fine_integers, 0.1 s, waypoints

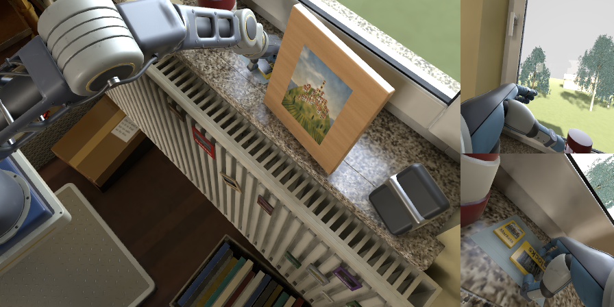R 862 -239 954, 1 5 -100, 98 -18 0, 28, tips 13 13 92, 13 68 92, 5 38 53, -8 36 47. L 648 58 1368, 74 -54 -39, -67 -66 -34, 81, tips 13 10 103, 18 -89 104, 3 -89 105, -11 -90 102. Camera 385 -621 1682, 30 32 -90, 73 -69 0
86217,-23854,95447,-23870,-19924,-572,2772,1333,1272,9152,1300,6843,9224,537,3764,5313,-842,3591,4678,64811,5765,136828,21951,-12140,16468,8060,1259,1026,10333,1776,-8897,10428,337,-8946,10527,-1057,-9014,10208

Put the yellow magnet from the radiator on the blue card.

86262,-23831,95468,-23882,-20002,-661,1359,1282,1769,9055,1451,6240,9118,535,3787,5367,-841,3597,4762,64768,5781,136812,21949,-12137,16482,8060,1259,1026,10333,1776,-8897,10428,336,-8946,10526,-1057,-9014,10208
